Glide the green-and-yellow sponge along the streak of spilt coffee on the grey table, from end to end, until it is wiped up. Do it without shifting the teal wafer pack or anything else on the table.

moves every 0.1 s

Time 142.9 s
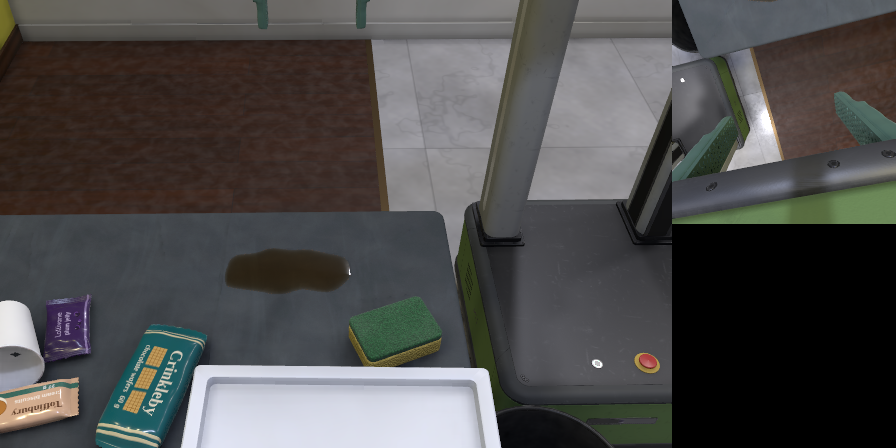C544 R493609455500600500400500498110e518542461

hold
R503500491500504500500
R507500479500509500500
R512500463500516500500
R517500450500522500500
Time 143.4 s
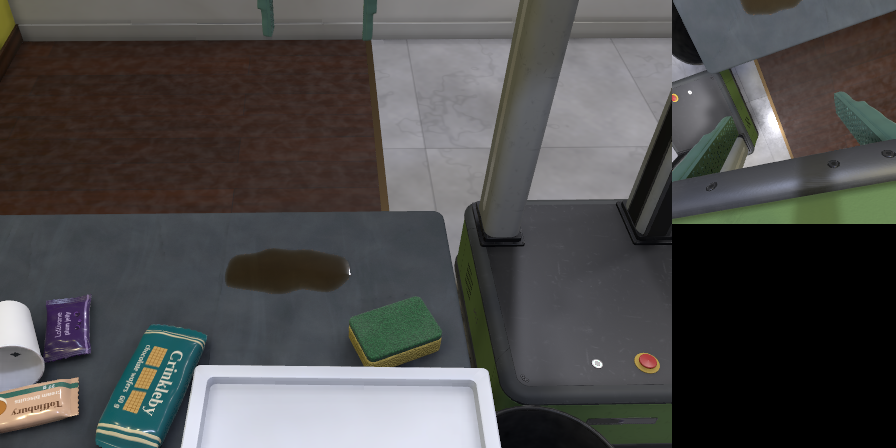C544 R495609449500600500400500507110e519542457

R520500442500526500500
R521500439499527500500
R521500438499528500500
R520500438499528500500
R521500438499528500500
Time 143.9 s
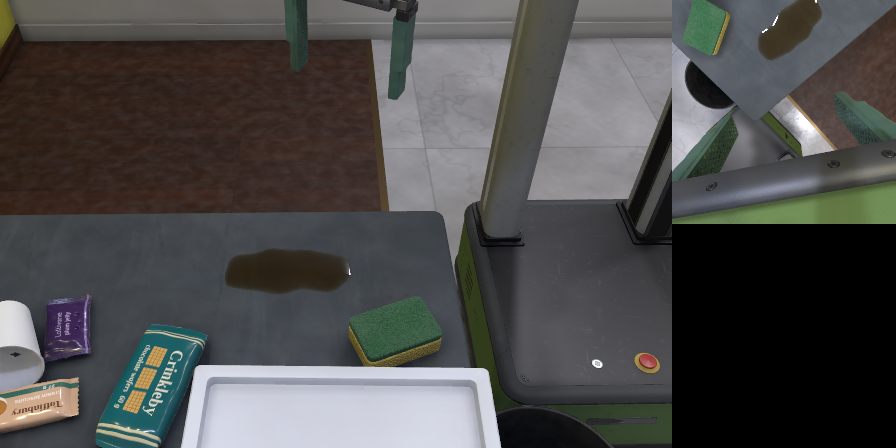C544 R505609421500600501413500549110e527542435

R521500438499527500500
R521500438499527500500
R521500438499527499500
R521500438499528499500
R521500438499528499500
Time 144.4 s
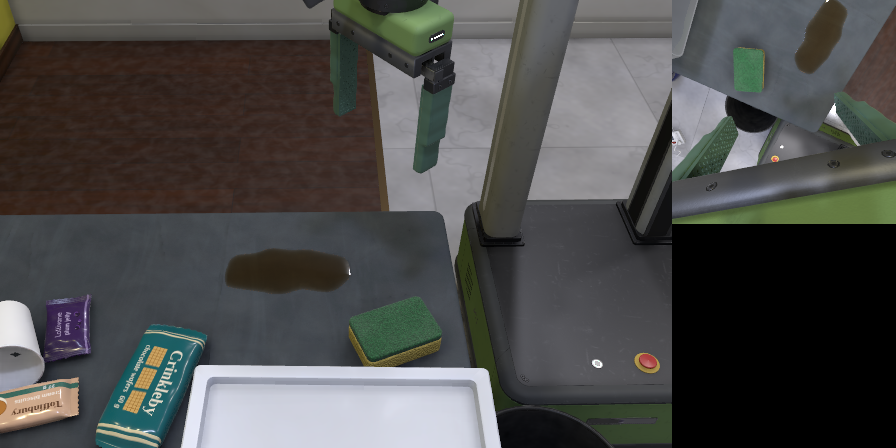C544 R514609395500600500439500579110e533542413

R519500443499526500500
R516500450499522500500
R512500464499516500500
hold
hold
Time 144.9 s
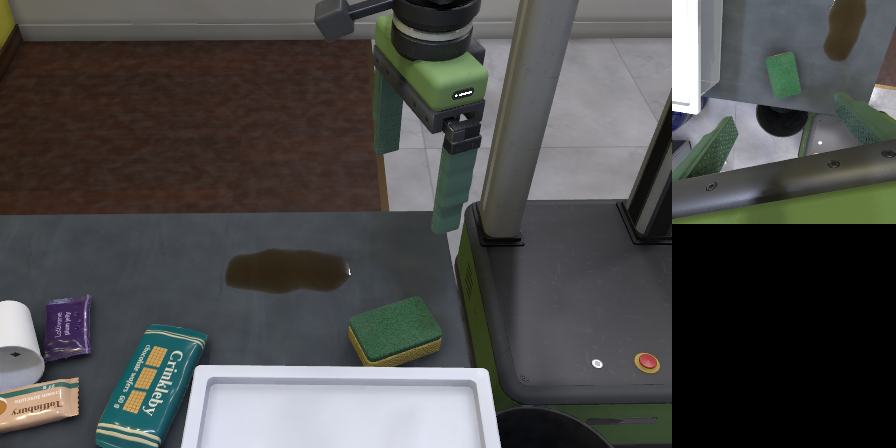C544 R520609378500600500461500592110e538542396

R500500499500501500500
R500500500
hold
hold
R500503500e499503500
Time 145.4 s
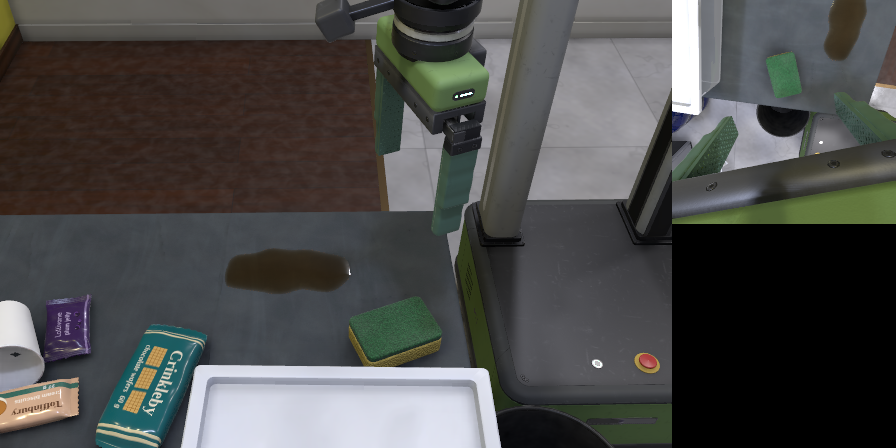C544 R520609378500600500462500592110e538542396

R500509500e499509500
R500516500e499516500
R500522500e499522500
R500528500e499525500
R500534500e499527500
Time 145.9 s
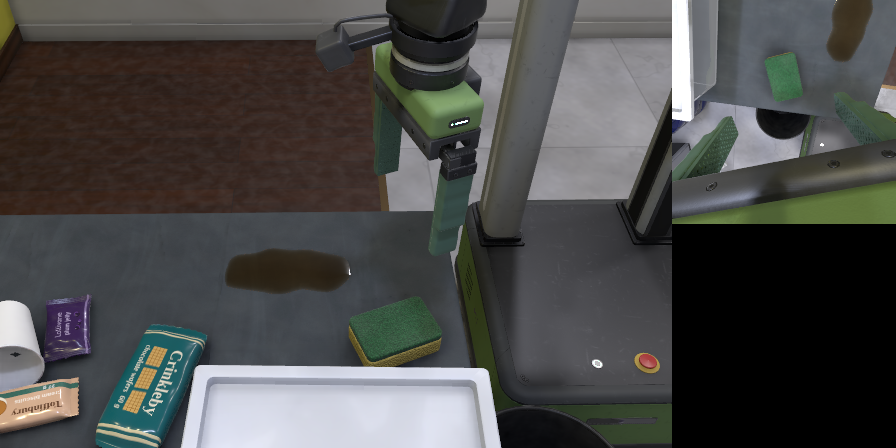C544 R520616378500600500462500592110e538549396

R500535500e499528500
R500536500e499528500
R500535500e499528500
R500534499e499528500
R500535499e499528500
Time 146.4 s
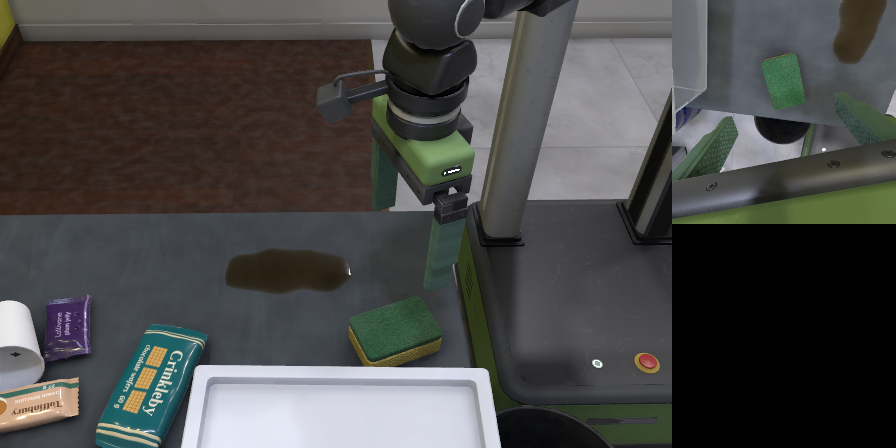C544 R520629378500600500462500592110e538561396

R500535500e500528500
R500534500e500528500
R500535500e500528500
R500535500e499528500
R500535500e499528500
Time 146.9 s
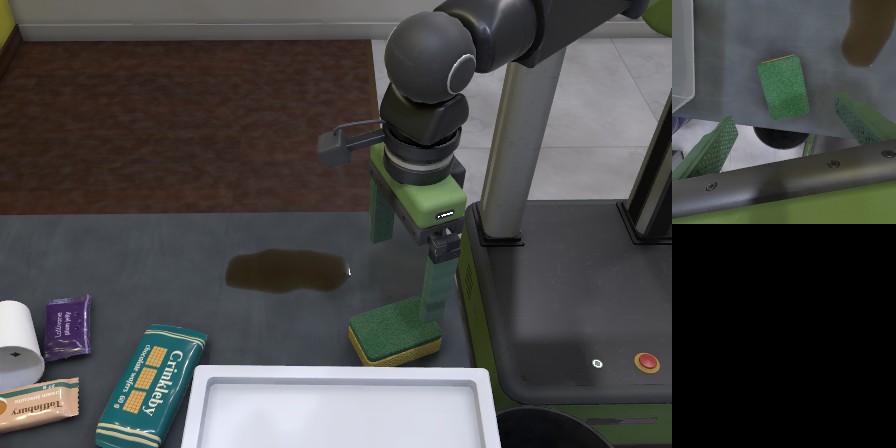C544 R520642378500600500462500592110e538574396

R500535500e499528500
R500535500e499528500
R500534500e500528500
R500531500e500528500
R500526500e500526500
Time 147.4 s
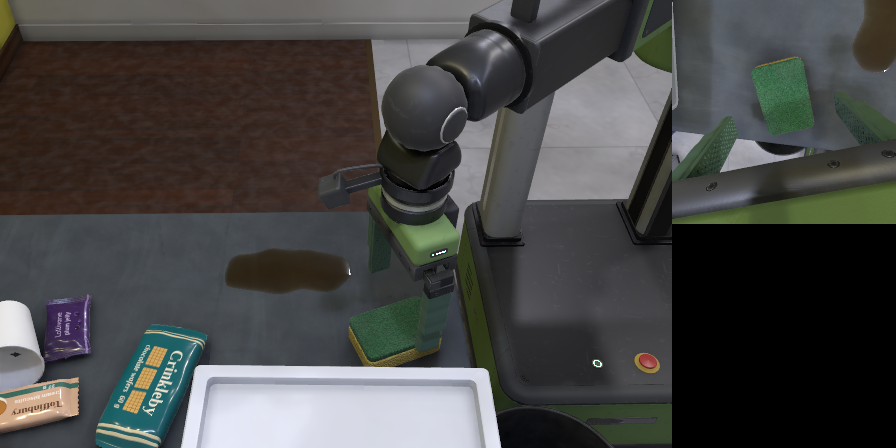C544 R520654378500600500462500592110e538586396

R500518500e500518500
hold
hold
hold
hold
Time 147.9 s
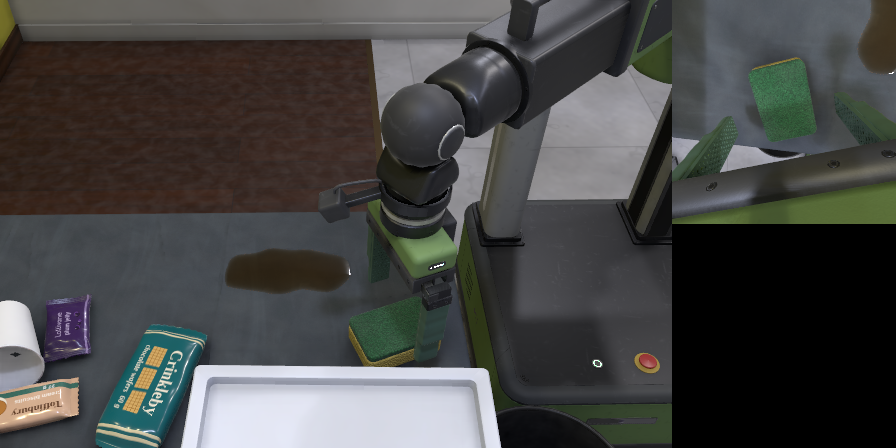C544 R520658378500600500462500592110e538591396

R500503499e499503500
R500511499e499511500
R500520500e500519500
R500526500e500525500
R500525500e500525500
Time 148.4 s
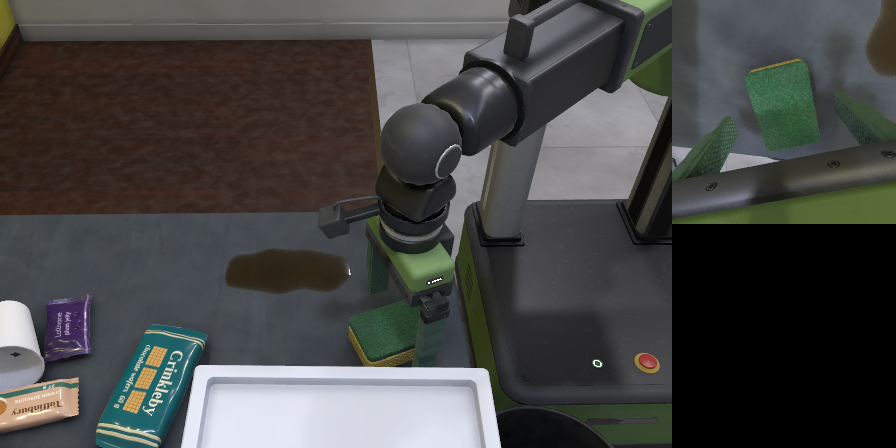C544 R520663378500600500462500592110e538596396

R500518500e500518500
hold
hold
hold
hold
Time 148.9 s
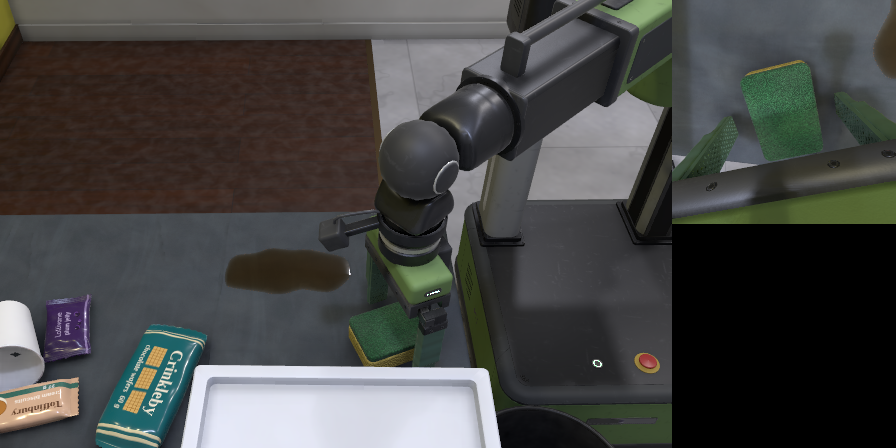C544 R520667378500600500462500592110e538600396

R500500500500500500460
R500500500500500500460
R500500500500500500460
R500500500500500500460
R500500500500500500472
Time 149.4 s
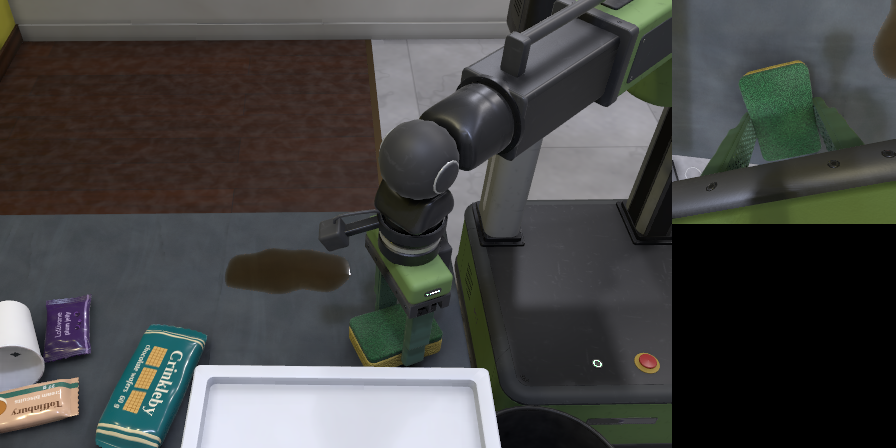C544 R520667378500600500462500592062e538600396

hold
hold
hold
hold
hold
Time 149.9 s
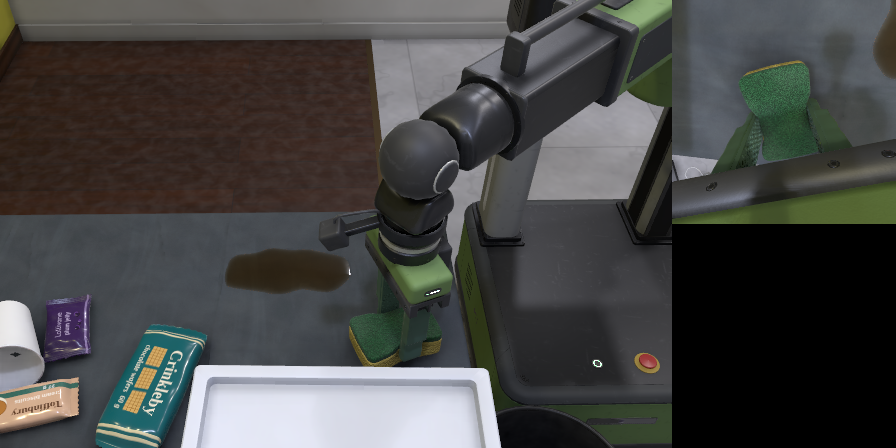C544 R520667378500600500462500592049e538600396

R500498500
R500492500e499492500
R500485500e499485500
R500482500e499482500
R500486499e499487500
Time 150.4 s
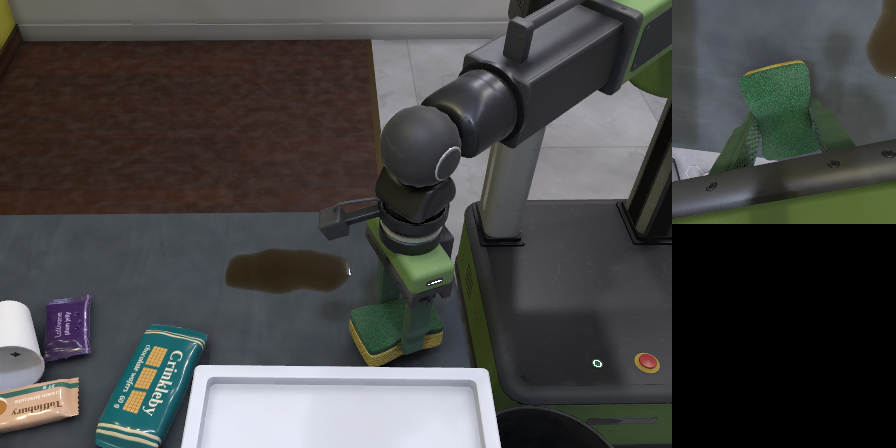C544 R520663378500600500462500592055e538597396

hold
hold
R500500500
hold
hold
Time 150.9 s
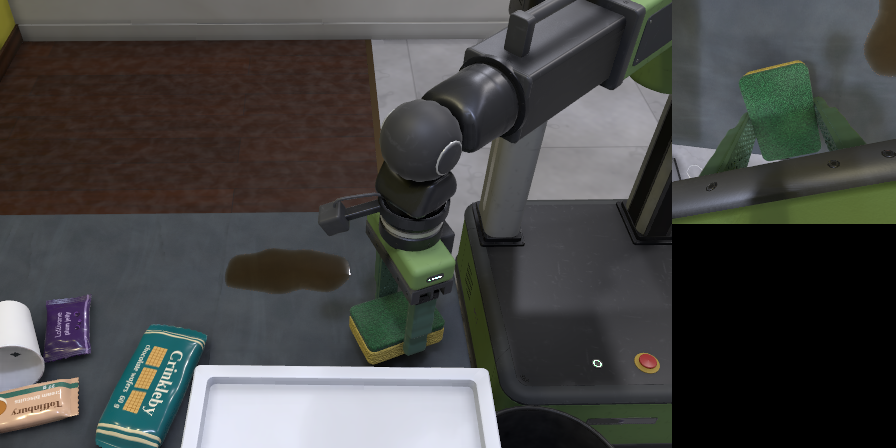C544 R520662378500600500462500592064e538595396

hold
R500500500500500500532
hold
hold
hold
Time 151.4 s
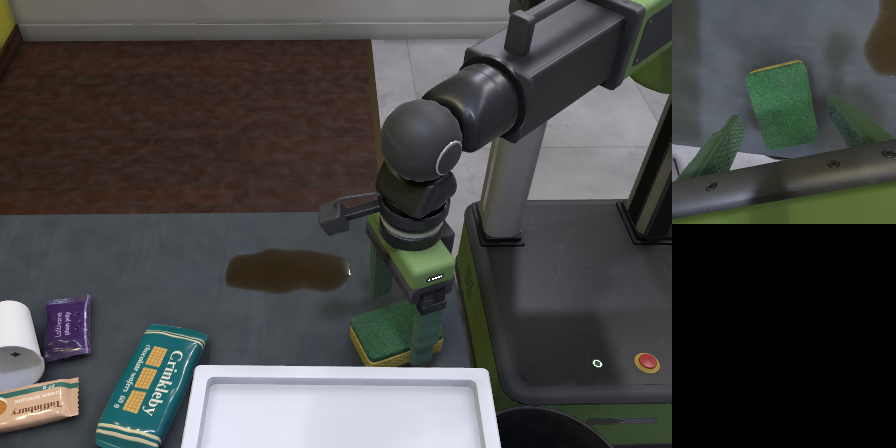C544 R520662378500600500462500592096e538595396

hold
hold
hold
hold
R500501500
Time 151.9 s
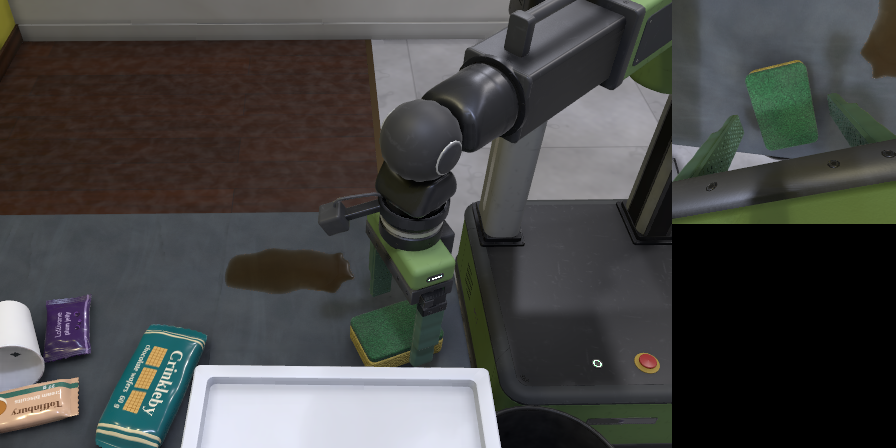C544 R520662378500600500462500592096e538595396

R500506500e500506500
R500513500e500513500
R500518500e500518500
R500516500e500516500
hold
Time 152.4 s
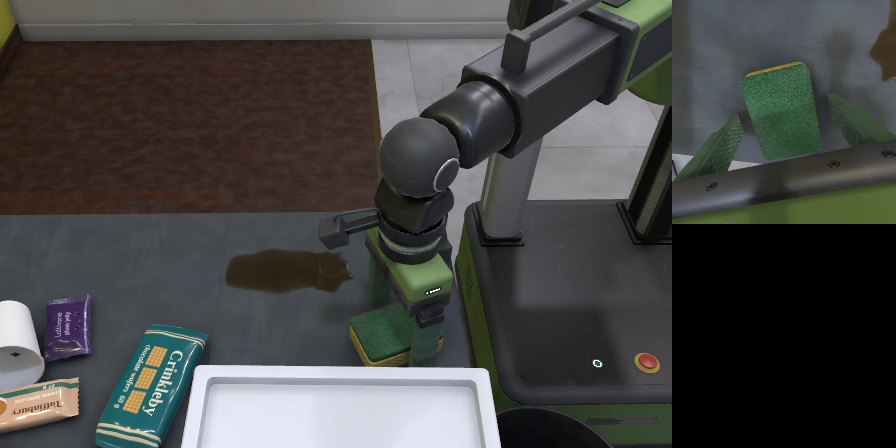C544 R520667378500600500462500592096e538600396

hold
hold
R500500500500500500460
R500500500500500500460
R500500500500500500461
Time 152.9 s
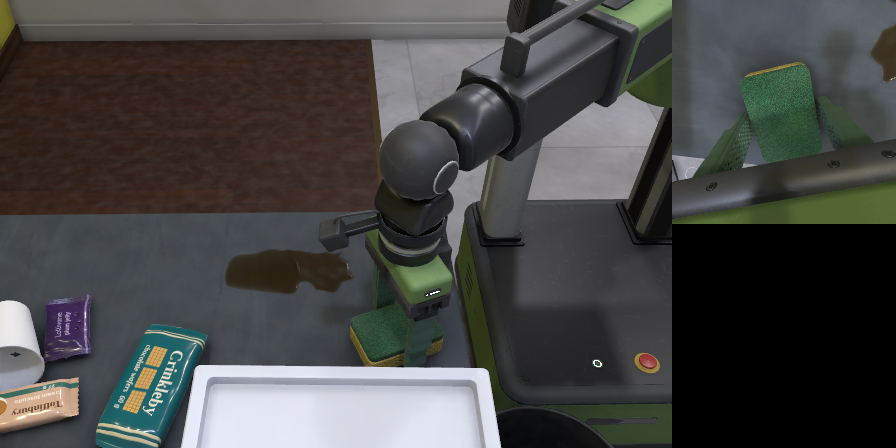C544 R520668378500600500462500592065e538600396

hold
hold
hold
hold
hold
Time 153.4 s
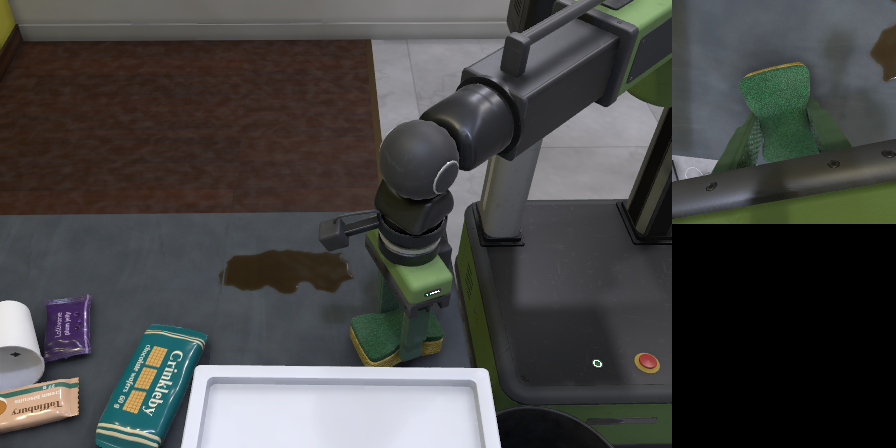C544 R520668378500600500462500592049e538600396

R500498499
R500493499e500493500
R500487500e500487500
R500483500e500483500
R500486500e500486501
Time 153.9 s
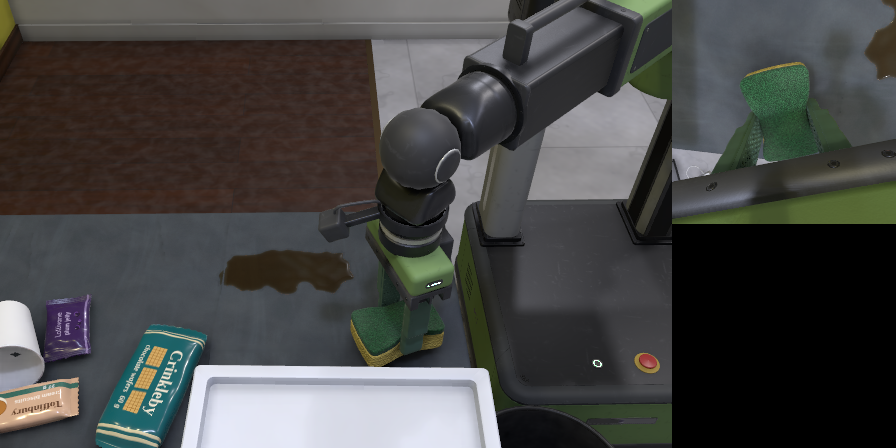C544 R520664378500600500462500592048e538597396

R500492500
hold
hold
hold
R499500507500492500500
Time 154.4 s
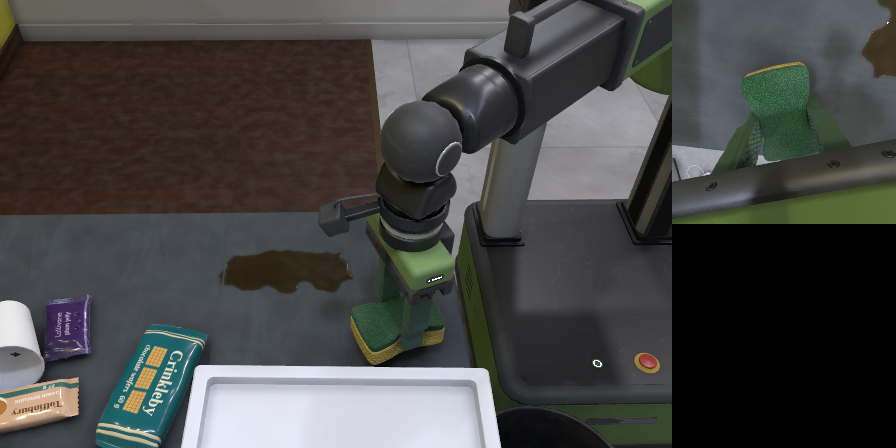C544 R520662378500600500462500592048e538595396

R497499514500483500500
R496499523500473500500
R495500528500467500500
R495500531500464500500
R494500533500463500500
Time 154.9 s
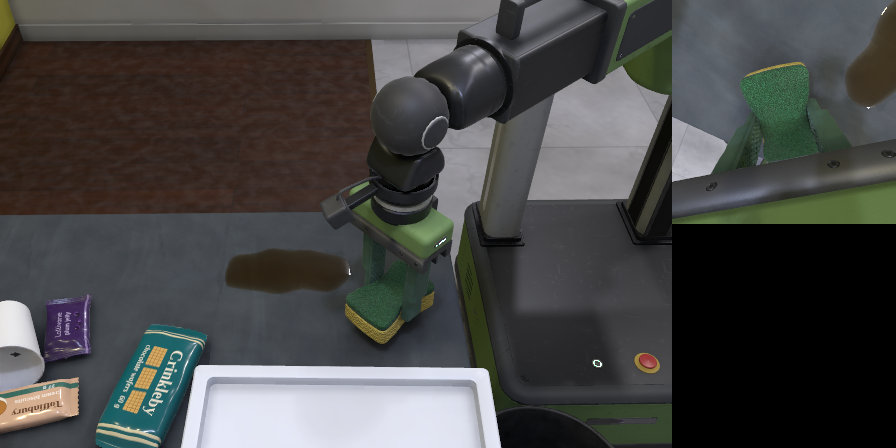C544 R518662388500600500431500572048e537595404

R494500533501463500500
R494500533501463500500
R494500533501462500500
R494500532500463500500
R495500529500466500500
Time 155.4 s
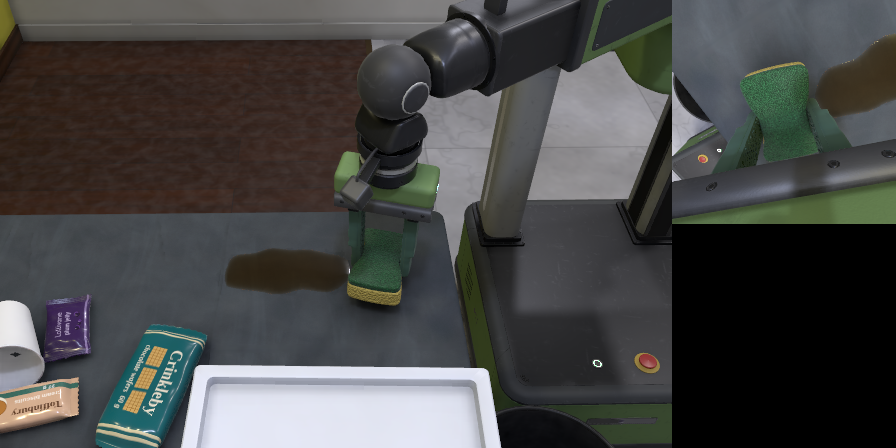C544 R515662403500600500402501520048e536595417

R496500524500472500500
R497500515501482501500
hold
hold
hold
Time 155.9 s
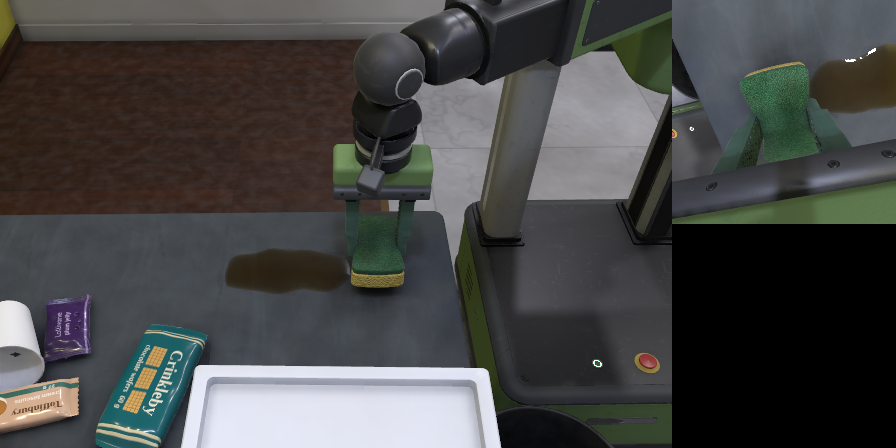C544 R514662408500600500400500499048e535595422

hold
R500502500
R500509500e499509501
R500516500e499516501
R500520500e499520500
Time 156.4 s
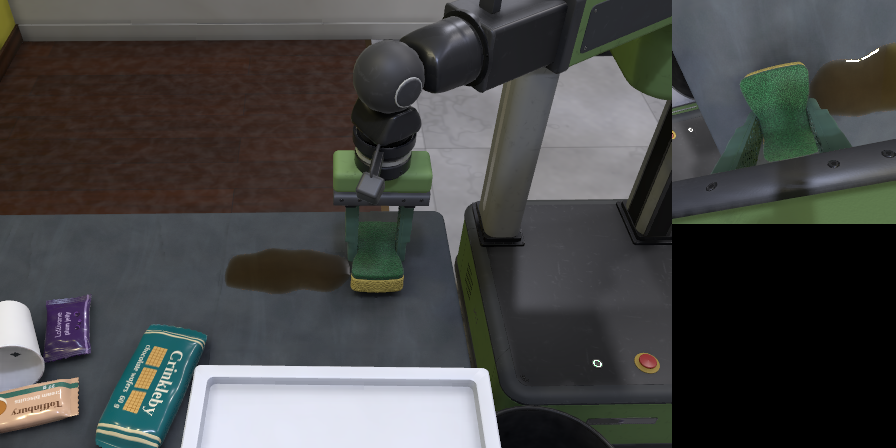C544 R514665408500600500400500500048e535597422

R500517500e499517500
hold
hold
hold
hold
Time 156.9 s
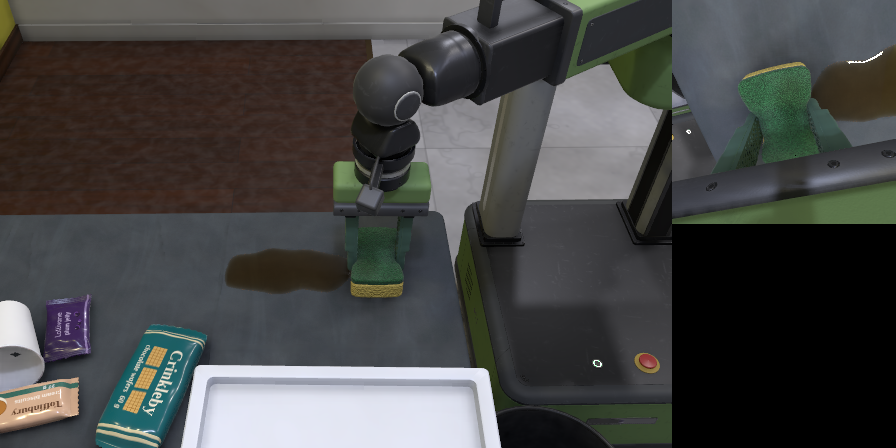C544 R514669408500600500400500500049e535602422

R492500500
R484500500
R473500500
R465500500500500500500
R461500499
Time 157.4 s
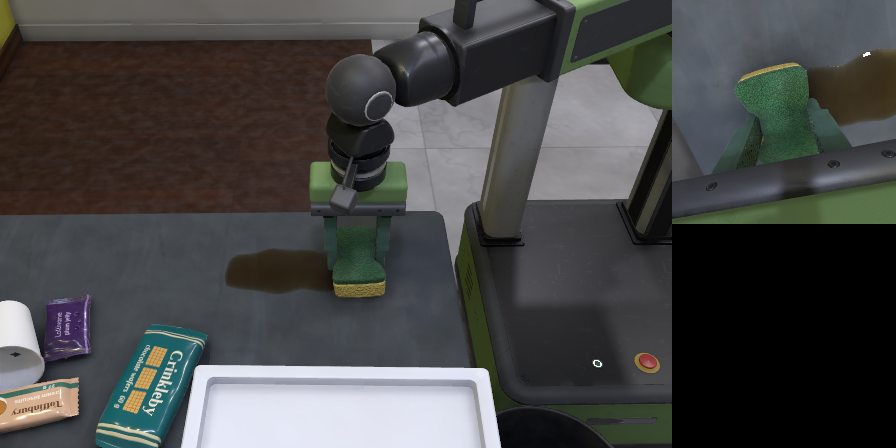C544 R508669408501600500400501499049e528602421

R459500500
R459500500
R459500500
R459500500
R459500500
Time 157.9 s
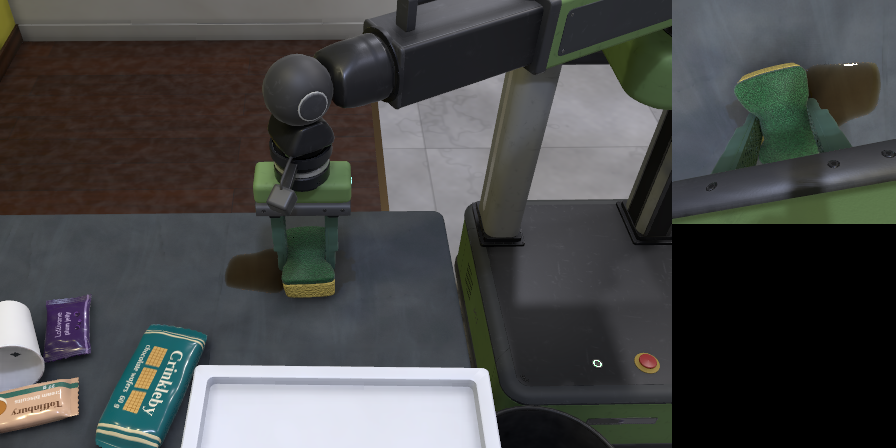C544 R492669408502600500400502500049e513602420

R459500500
R459500500
R459500500
R460500500
R460500500
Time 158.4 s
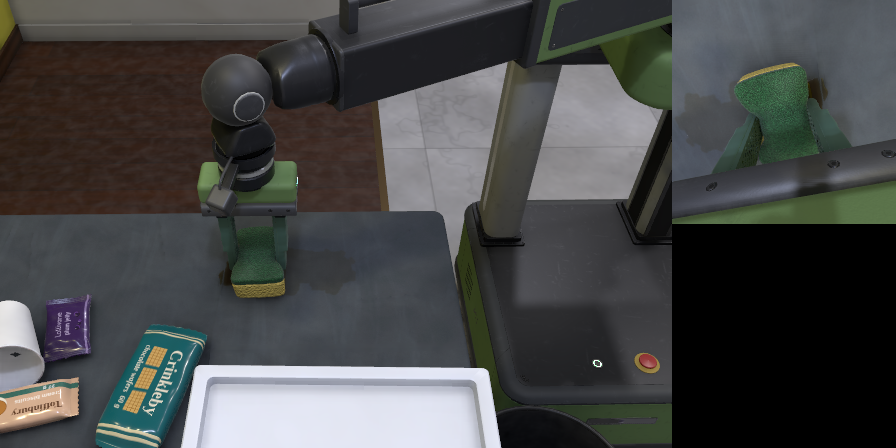C544 R475669408502600500400502499049e497602419

R459500500
R459500500
R460500500
R464500500500499501500
R469501500
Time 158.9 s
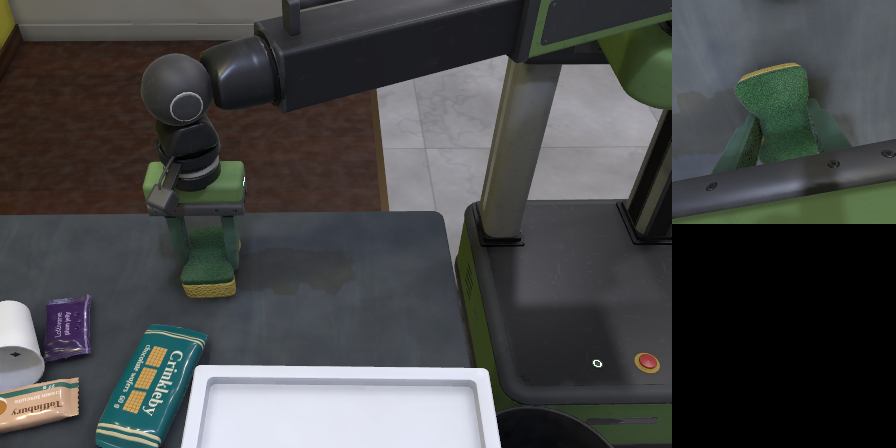C544 R459668407502600500400502499049e482602418

R479501500
hold
R494500500
hold
hold
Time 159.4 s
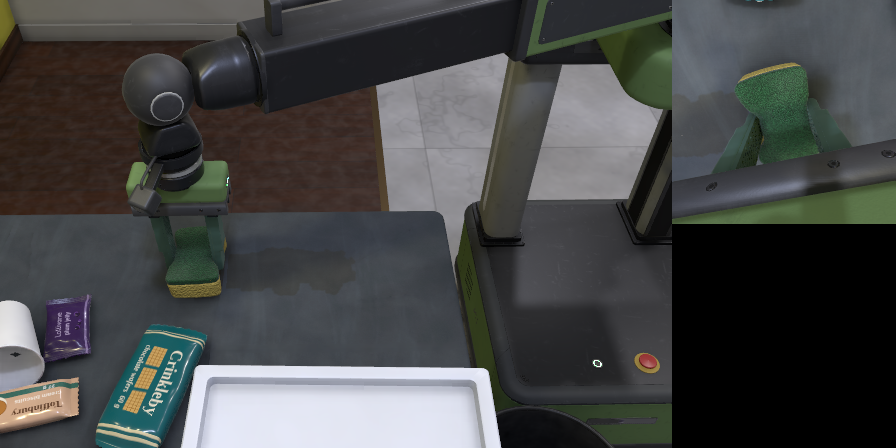C544 R456668407502600500400502499049e478602418

hold
R500500500500500500500
hold
hold
hold
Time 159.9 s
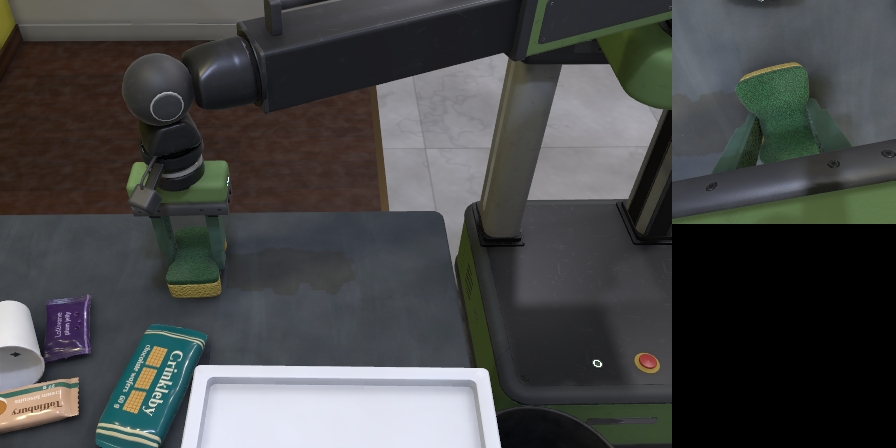C544 R456668407502600500400502499049e478602418

R498500500500500500540
R498500500500500501540
R498500500500500501540
R500500500500500500540
R501500499500500500531
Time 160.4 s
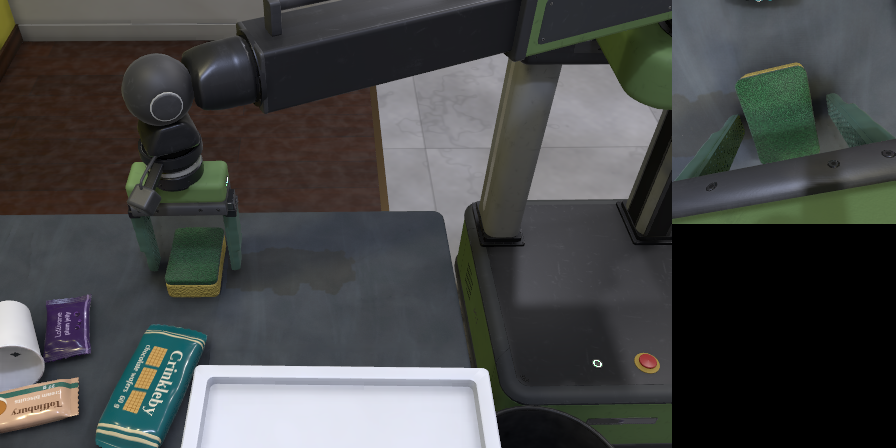C544 R456669407502600500400502499101e478602418

R500500499
hold
hold
hold
hold
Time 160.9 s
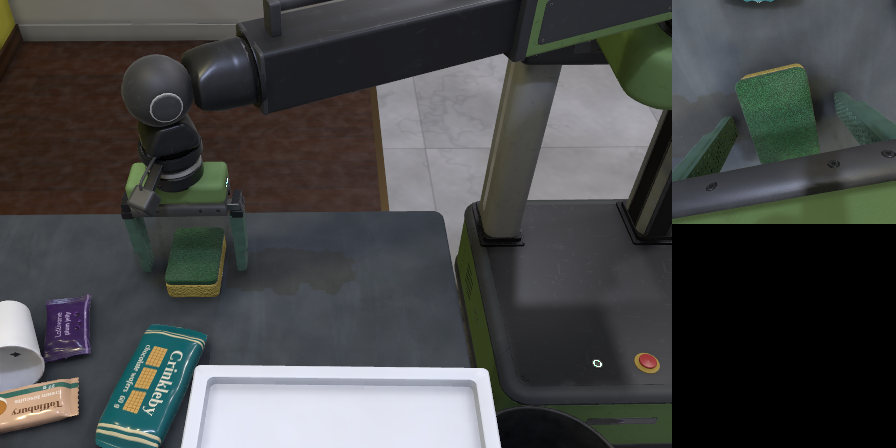C544 R456669407502600500400502499110e478602418

hold
hold
R500498500
R500493500e500493500
R500485500e500485500
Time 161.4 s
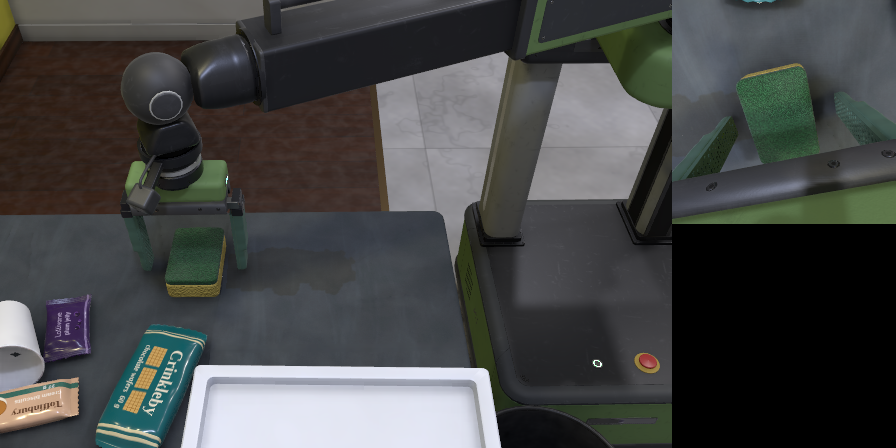C544 R456668407502600500400502499110e478601418

R500475500e500478500
R500468500e500473500
R500465500e500472500
R500465500e500472500
R500465500e500472500
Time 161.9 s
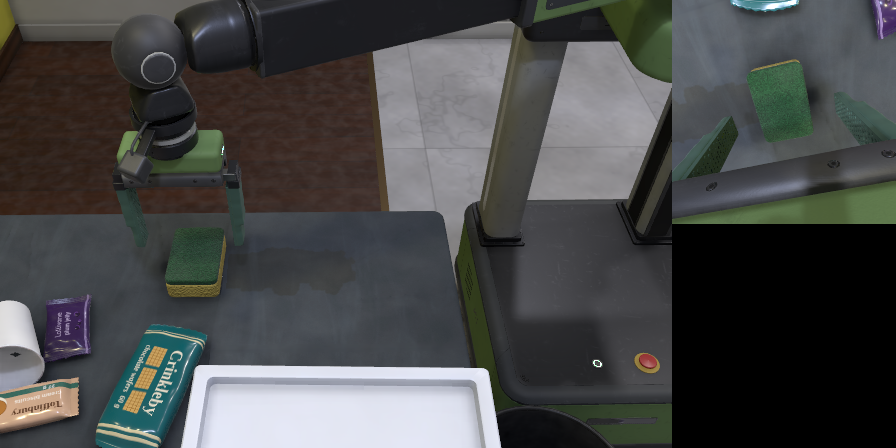C544 R456657407502600500400502499110e477590418

R500465500e500472500
R500465500e500472500
R500468500e500472500
R500475500e501475500
hold
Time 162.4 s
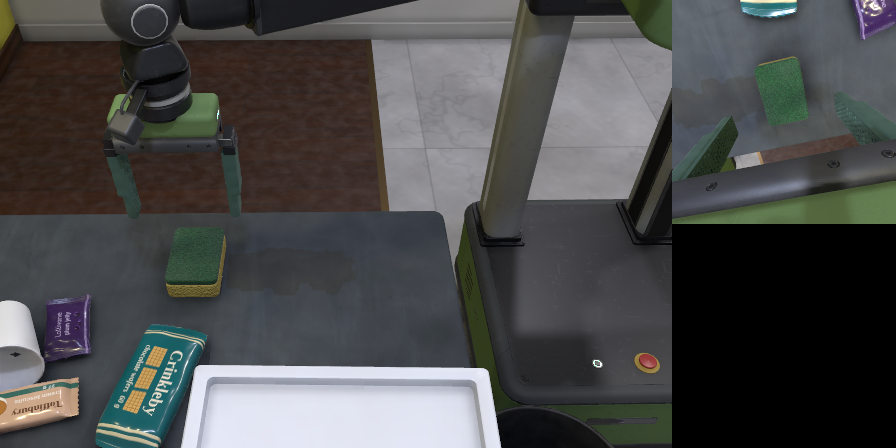C544 R456645407502600500400502499110e477578418

hold
R500499500
hold
hold
hold
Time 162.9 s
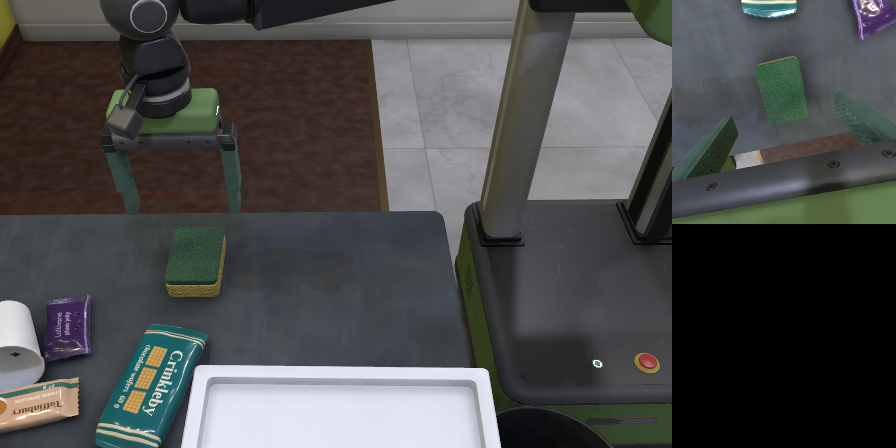C544 R456643407502600500400502499110e478576418

hold
hold
hold
hold
hold
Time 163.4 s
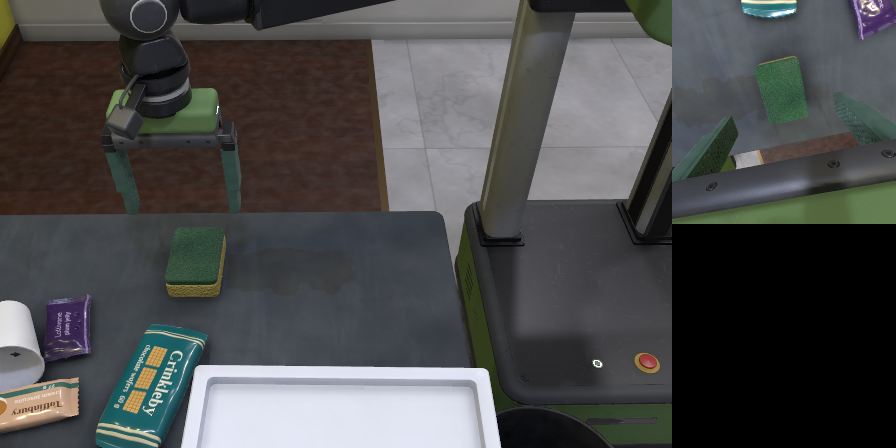C544 R456643407502600500400502499110e478576418

hold
hold
hold
hold
hold
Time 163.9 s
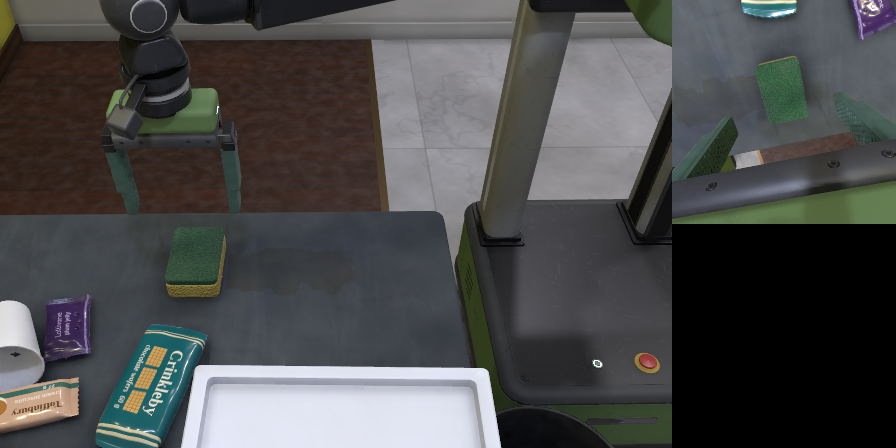C544 R456643407502600500400502499110e478576418

done
